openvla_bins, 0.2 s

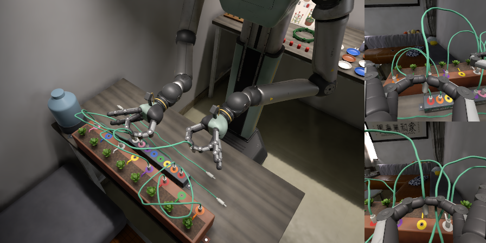R -175 44 828, -58 66 -48, -82 -46 34, 0, tips 0 -11 129, 23 104 128, 0 6 131, -23 100 131. L 31 84 787, -71 64 -30, -68 -48 56, 0, tips 0 12 129, 23 -101 130, 0 -6 132, -23 -103 128. Base. Camera 855, 0 -64 -76

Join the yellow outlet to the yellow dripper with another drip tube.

128 147 131 124 129 126 0 128 128 128 128 128 128 128 128 128 128 128 128 115 134 141 140 115 135 1 128 128 128 128 128 128 128 128 128 128 128 128 128 128 128
